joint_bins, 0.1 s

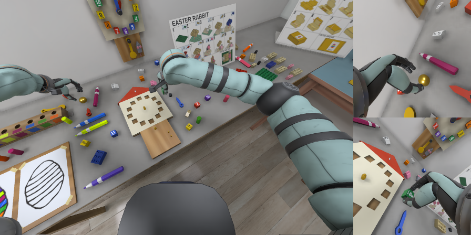R joints 86 29 -60 94 72 -93 84, 570 55 847, 1 0 -100, 91 41 1, 9, tips 13 23 104, 13 52 105, 5 38 53. L joints 52 92 -51 92 92 -45 34, 576 471 808, 0 0 -100, -100 1 0, 42, tips 13 -12 104, 20 -67 105, 5 -67 105. Torso joints 145. Base. Head 0 45. Camera 206 2 1236, 50 0 -87, 0 -100 0

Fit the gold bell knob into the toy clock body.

128 128 128 128 128 128 128 0 128 128 128 128 128 128 128 128 128 125 125 127 126 124 132 128 133 128 128 128 128 128 128 128 128 128 128 128 128 128 128 128
